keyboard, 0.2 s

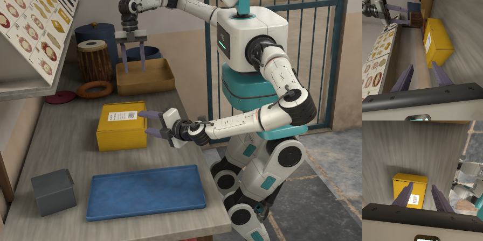R -234 591 1637, 2 98 -17, 100 0 7, 60. L -165 650 1259, -71 17 68, 24 97 2, 60. Base. Camera 803, -3 46 89, 100 6 0

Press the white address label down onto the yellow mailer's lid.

esc
